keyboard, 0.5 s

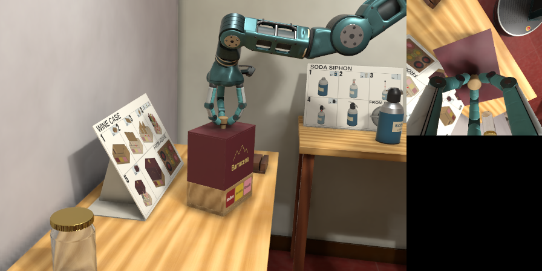R 60 300 1183, -1 100 0, 16 0 -99, 20, tips 0 -18 151, 16 9 151, -16 9 151. Base. Camera 537, 1 28 96, 100 -2 0

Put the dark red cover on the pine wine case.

> z8 thumb 0 -24 11 index 26 18 16 middle -26 18 16
